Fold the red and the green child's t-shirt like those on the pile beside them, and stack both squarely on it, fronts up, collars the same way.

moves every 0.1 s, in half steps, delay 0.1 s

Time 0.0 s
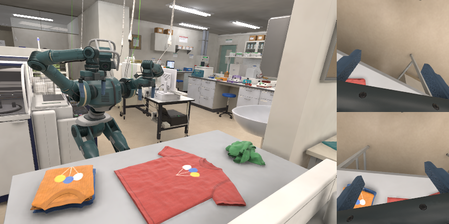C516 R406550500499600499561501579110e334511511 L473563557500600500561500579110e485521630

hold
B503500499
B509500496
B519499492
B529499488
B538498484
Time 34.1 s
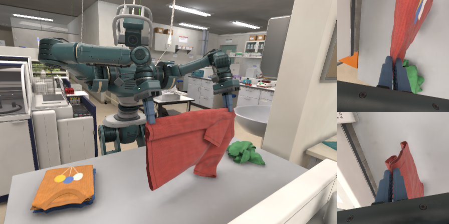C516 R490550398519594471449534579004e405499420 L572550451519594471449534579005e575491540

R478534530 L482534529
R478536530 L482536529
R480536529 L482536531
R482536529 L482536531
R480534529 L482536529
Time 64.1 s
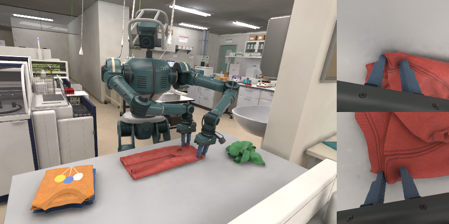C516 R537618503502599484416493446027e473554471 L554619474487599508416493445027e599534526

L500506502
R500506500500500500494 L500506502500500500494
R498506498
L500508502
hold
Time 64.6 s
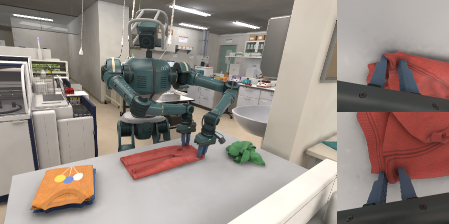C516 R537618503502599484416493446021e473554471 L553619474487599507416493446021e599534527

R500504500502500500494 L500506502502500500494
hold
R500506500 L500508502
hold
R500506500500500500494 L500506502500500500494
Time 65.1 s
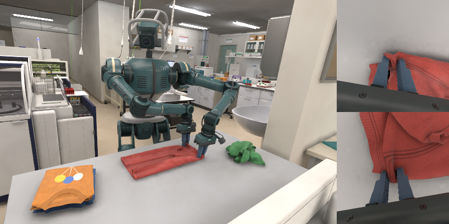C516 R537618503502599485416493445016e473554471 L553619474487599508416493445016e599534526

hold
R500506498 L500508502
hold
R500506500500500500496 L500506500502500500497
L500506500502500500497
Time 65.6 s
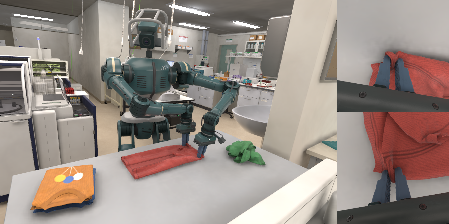C516 R537618503502599485416493445006e473554471 L553618474487599507417493445007e599534526

R498506498 L500508500
hold
L500506500
R498506498500500500490
hold
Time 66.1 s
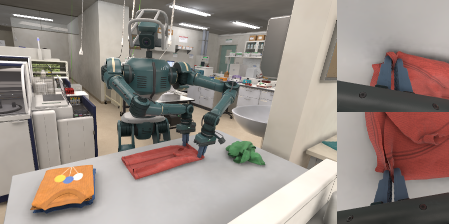C516 R536618502502599484416493445004e473554471 L553618474487599508417493445007e599534526

hold
hold
hold
hold
hold
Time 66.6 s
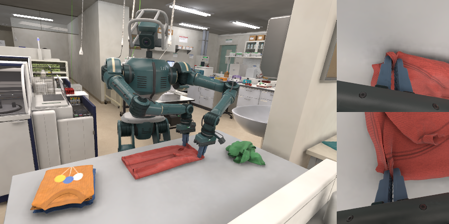C516 R536618502502599484416493445004e473554471 L553618474487599508417493445007e599534526

hold
hold
hold
hold
hold
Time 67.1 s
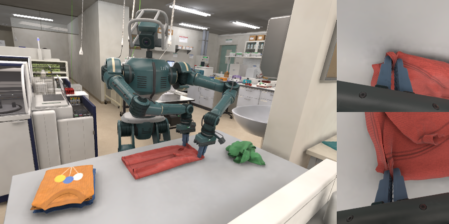C516 R536618502502599484416493445004e473554471 L553618474487599508417493445007e599534526

hold
hold
L498508500
hold
L500506500
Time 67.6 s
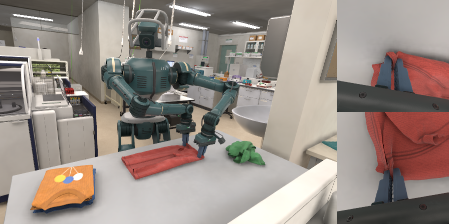C516 R536618502502599484416493445004e473554471 L553619474487599508417493445007e599534526

hold
hold
hold
hold
hold
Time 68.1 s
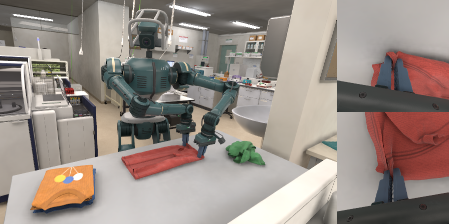C516 R536618502502599484416493445004e473554471 L553618474487599508417493445007e599534526

hold
hold
hold
hold
hold
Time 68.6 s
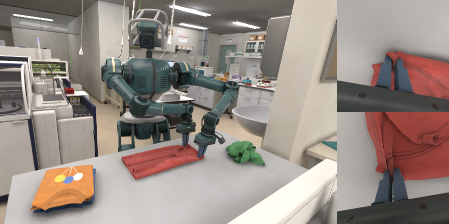C516 R536618502502599484416493445004e473554471 L553618474487599508417493445007e599534526

hold
hold
hold
hold
hold
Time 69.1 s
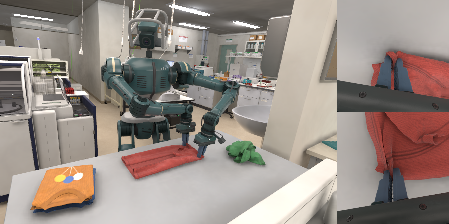C516 R536618502502599484416493445004e473554471 L553618474487599508417493445007e599534526

hold
hold
hold
hold
hold
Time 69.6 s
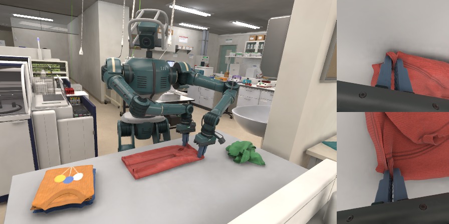C516 R536618502502599484416493445004e473554471 L553618474487599508417493445007e599534526

hold
hold
hold
hold
hold
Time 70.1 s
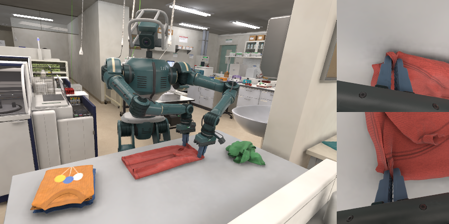C516 R536618502502599484416493445004e473554471 L553618474487599508417493445007e599534526

hold
hold
hold
hold
hold
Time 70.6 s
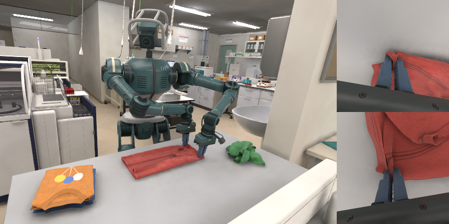C516 R536618502502599484416493445004e473554471 L553618474487599508417493445007e599534526

hold
hold
hold
hold
hold
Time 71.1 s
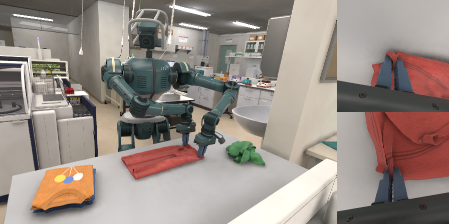C516 R536618502502599484416493445004e473554471 L553618474487599508417493445007e599534526

hold
hold
hold
hold
hold
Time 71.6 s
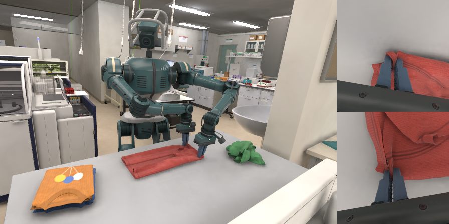C516 R536618502502599484416493445004e473554471 L553618474487599508417493445007e599534526

R497500497502500500500 L498500498
R493492495 L493494497502500498500
R488482494502500498500 L490482494
R486472493503500497500 L488470490503500497500
R484462491503500497500 L485462489503500495500
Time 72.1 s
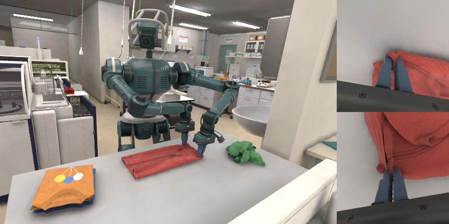C516 R534614501504599487416496445004e470552467 L551614472489599510416496445007e598533524

R479460488503500495500 L483460487503500495500
R477460487503500495500 L479458488503500495500
R477460487503500497500 L478460486503500495500
R477462487503500497500 L478462484503500495500
R476464485503500495500 L478462484503500495500
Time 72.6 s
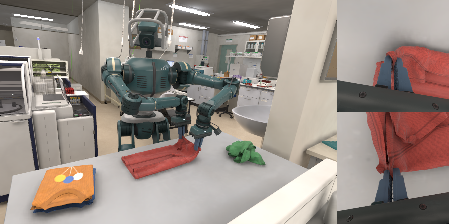C516 R528603497508599489416501445004e463548460 L545603469493599512416501445007e595528518

R476464483503500495500 L476464485503500495500
R474464483503500495500 L474464485503500495500
R474464483503500495500 L474464483503500495500
R471466482503500497500 L473466481503502495500
R469468480503500497500 L473468481505500495500
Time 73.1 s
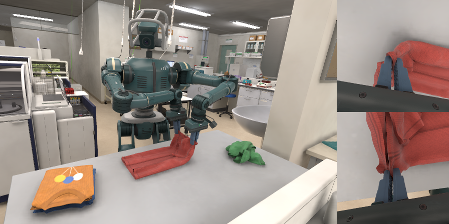C516 R521594493512599492417505445004e454545454 L539594465497599515416506446007e590524511

R471468480503500495500 L473468481503500495500
R471472482503500495500 L474470483502500498500
R476476485503500497500 L476476485502500498500
R481482488 L483482487502500498500
R488488490502500498500 L488488490502500498500
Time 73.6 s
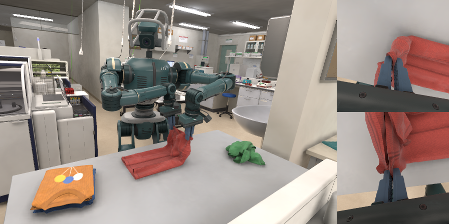C516 R514587489515599494417510445004e445542450 L533587460501599517417510446007e584520504

L493494495
hold
R500500500
hold
hold
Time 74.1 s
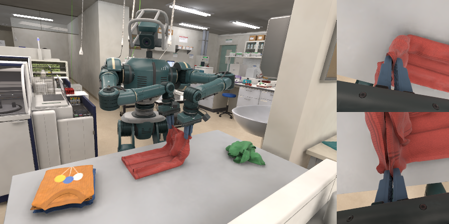C516 R514586488516599494417510445004e443542449 L532586460501598517417510446007e583520504

B500498500
B502493500
B503486500
B505479500
B506474500
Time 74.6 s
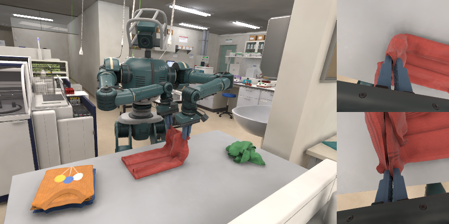C516 R508586485516599494417510445004e439542446 L526586456501599517417510446007e578520501

B507470500
B507467500
L500500500 B507467500
B507469500
B506473500
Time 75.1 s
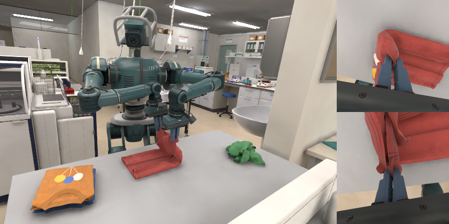C516 R493586475516599494417510445004e424542437 L511586447501598517417510446007e564520491

B505478500
B504484500
B502492500
hold
hold
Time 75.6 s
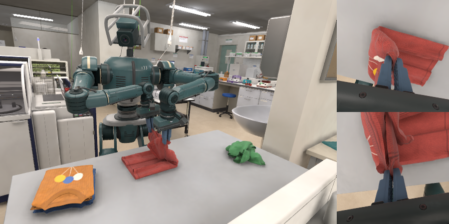C516 R488586472516599494417510445004e418542433 L507586443501598517417510446007e557520487

B500500500
hold
hold
hold
hold
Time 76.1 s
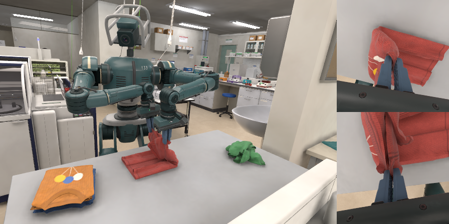C516 R488586472516599494417510445004e418542433 L507586443501598517417510446007e558520487

hold
hold
hold
hold
hold
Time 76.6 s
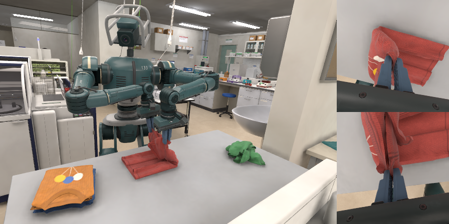C516 R488586472516599494417510445004e418542433 L507586443501598517417510446007e558520487

hold
hold
hold
hold
hold
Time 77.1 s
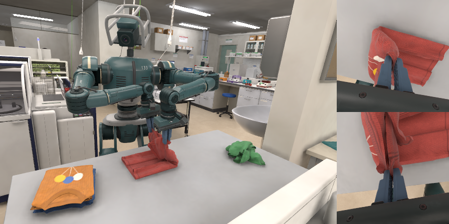C516 R488586472516599494417510445004e418542433 L507586443501598517417510446007e558520487

hold
hold
hold
hold
hold
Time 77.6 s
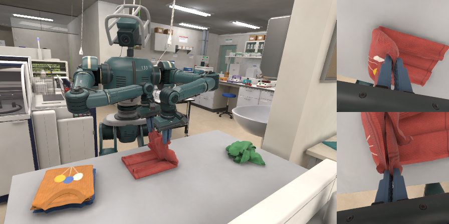C516 R488586472516599494417510445004e418542433 L507586443501598517417510446007e558520487

hold
hold
hold
hold
hold
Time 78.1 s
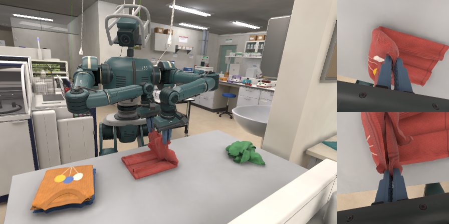C516 R488586472516599494417510445004e418542433 L507586443501598517417510446007e558520487

hold
hold
hold
hold
hold
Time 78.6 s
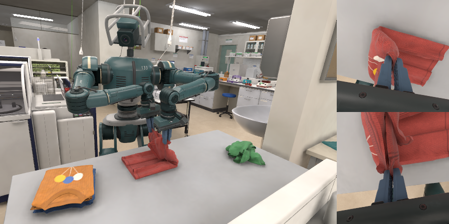C516 R488586472516599494417510445004e418542433 L507586443501598517417510446007e558520487

hold
hold
hold
hold
hold
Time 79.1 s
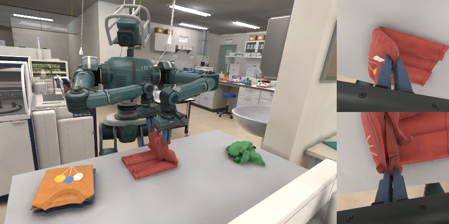C516 R488586472516599494417510445004e418542433 L507586443501598517417510446007e558520487

hold
hold
hold
R495502497502500498500 L495502497502500498500
R490506494503500495500 L490506494
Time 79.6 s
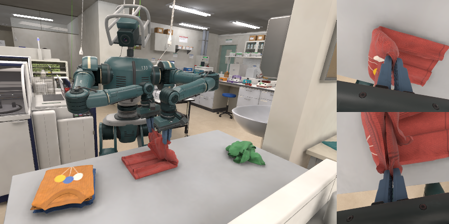C516 R488587471517598495417512445004e417542433 L506587443502598518417511446007e557520487

R481512490505500493500 L484512491503500495500
R477516489505500493500 L481516488505500493500
R474520485506498492500 L476520485506502490500
R472522484506498490500 L474522483508502488500
R469524482508500488500 L474524483508502488500
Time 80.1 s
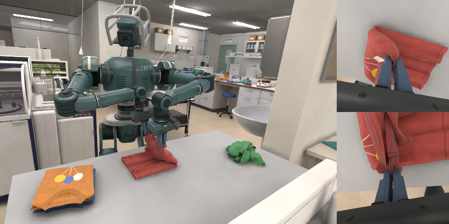C516 R482591468523597499418519445004e404546432 L501591440509597522417520447007e548522480

R472524484508500488500 L474526483506500490500
R474526483508498488500 L474526483506500490500
R476526485506498488500 L476526485506502488500
R476528485508500488500 L476528485508502488500
R476528485508500488500 L477530487508502488500
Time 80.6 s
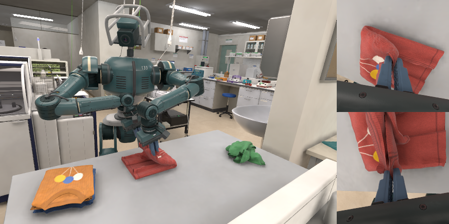C516 R475598464534594506422531446004e386551434 L494598436519594529419531450007e533527473

R476530485508500488500 L476530485508502488500
R478530486508500488500 L478532486508500488500
R478532486508500488500 L480534486508500488500
R480532486508498488500 L481534488506502488500
R483530487508498488500 L481532490506502490500
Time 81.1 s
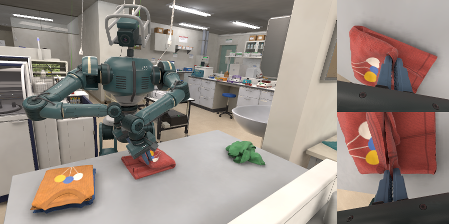C516 R468608460544589513427544448004e371553440 L488608432530589535423545454007e516534469

R485526489506500490500 L486528491506500490500
R488520492505500493500 L490522492505500493500
R493514495503500495500 L492514494501500496500
R498508498 L497508497
hold
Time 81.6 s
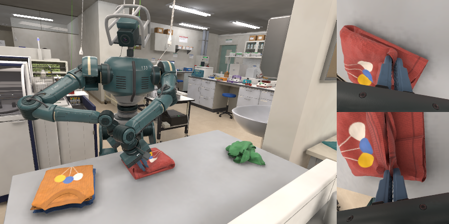C516 R466612458548586516429549449004e365554443 L486612430534586538426549455007e505539469

R500500500 L500500500500502500500
hold
L500500500
hold
hold
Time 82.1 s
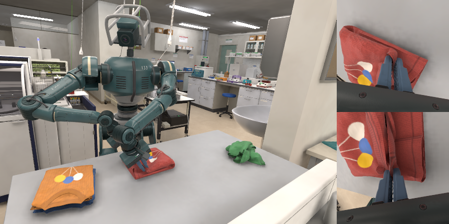C516 R466612458548586515429549449004e365554443 L486612430534586538425549456007e505539469

R500500500502500498500
hold
hold
hold
hold
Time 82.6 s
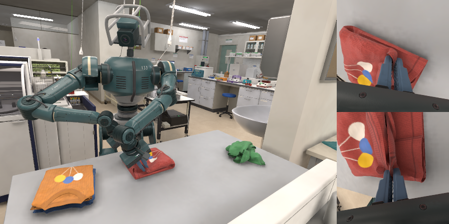C516 R466612458549586516430550450004e364554443 L486612430534586538425549456007e505539469

hold
hold
hold
hold
hold
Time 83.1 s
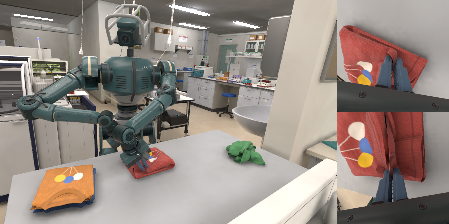C516 R466612458549586516429550450004e364554443 L486612430534586538425549456007e505539469

hold
hold
hold
hold
hold
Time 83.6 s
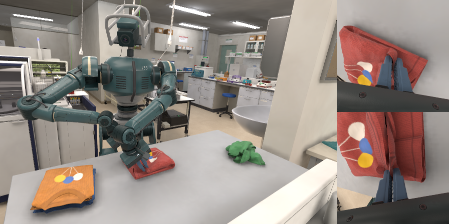C516 R466612458549586516430550450004e364554443 L486612430534586538425549456007e505539469

hold
hold
hold
hold
hold
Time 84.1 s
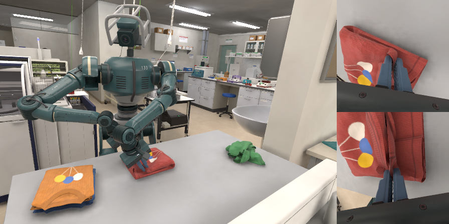C516 R466612458549586516430550450004e364554443 L486612430534586538425549456007e505539469

hold
hold
hold
hold
hold
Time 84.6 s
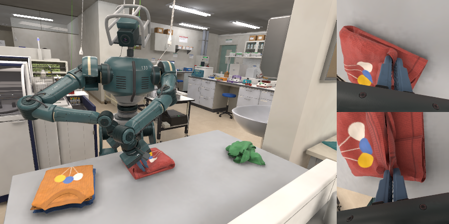C516 R466612458549586516430550450004e364554443 L486612430534586538425549456007e505539469

hold
hold
hold
hold
hold
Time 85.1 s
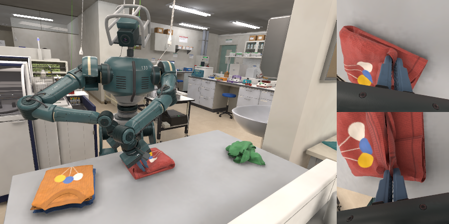C516 R466612458549586516430550450004e364554443 L486612430534586538425549456007e505539469

hold
hold
hold
hold
hold
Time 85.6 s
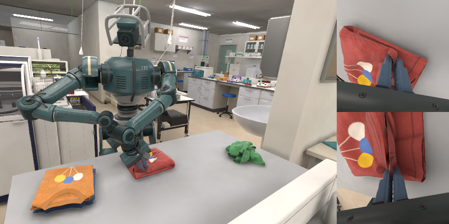C516 R466612458549586516430550450004e364554443 L486612430534586538425549456007e505539469

hold
R502500502495500507512 L500502500497498505509
R502502502493500514518e527496484 L500502502492498512515
R504502501491502516500 L502500502491498514500
R502502500491502514505 L500500502489498515505
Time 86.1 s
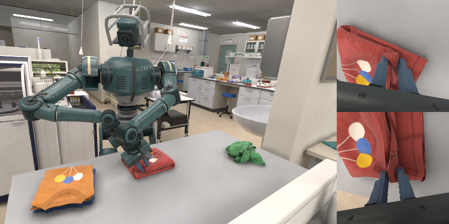C516 R466612458541590511425541448023e369554441 L486612431527590534422541452024e512537469

R500500500491500514500 L498500502489498517500
R500502500491500514500 L498500502491498516500
R502502500491502516500 L498502502491500514500
R502504498489502517505 L498502502491500514504
R500504498489500515500 L498502500491498514500
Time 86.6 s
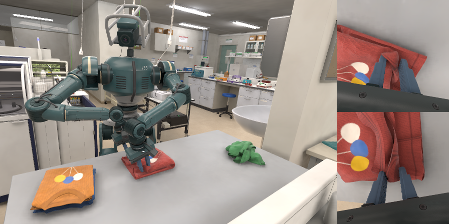C516 R466613458529595503420527446028e378554438 L485613431515595526418527449028e524536471

R500504498491500514500 L496504501491498514503
R500504498491502514500 L497504503489498515500
R500506498491502514504 L497504503489498515500
R500504498491502514500 L496502501491500514500
R499502496490500512500 L496502499492500512500
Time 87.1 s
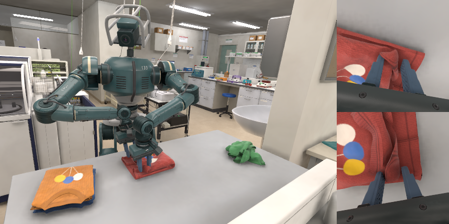C516 R466613458517598495417511445032e386555436 L485613432501598517416511446031e533536474

R495502495494500510500 L493502495496500509500
R490502492497500505500 L488502492497500505500
R485502489499500504500 L481502488497500505500
R481502488498500502500 L478502486
R488502490498500502500
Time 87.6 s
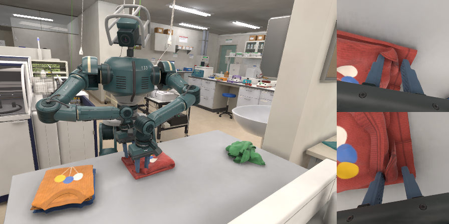C516 R463614455511599491416504445032e387554435 L480614429496599514416504446031e533537474

R495502497
L500500500
hold
hold
R493500495 L491500496498500502500
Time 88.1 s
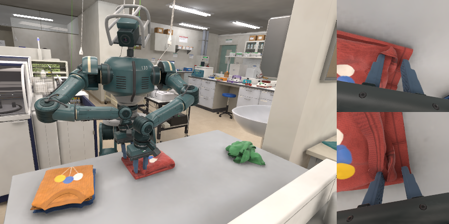C516 R463614455511599491417504445032e386553435 L480614429496599514416504446031e532537473

R485500489498500502500 L484502491
R480500486 L481502488498500502500
R481502488498502502500 L483502487498498502500
R483502487497502503500 L481500488
R483502487 L481500488498500502500
